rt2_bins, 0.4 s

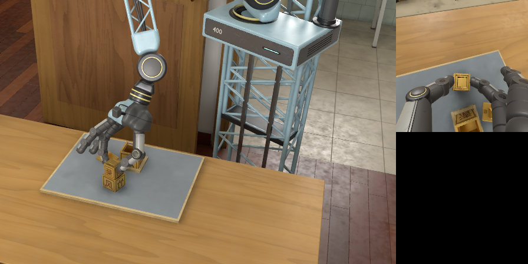R 697 -1 95, 54 2 -84, 9 -100 4, 30, tips 0 -28 175, 30 94 176, 0 25 177, -30 95 176. Camera 1535 868 1005, -68 -48 -55, -62 78 7

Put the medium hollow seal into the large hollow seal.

0 128 128 120 128 128 128 230 128 128 128 128 128 128 128 128 128 128 128 128
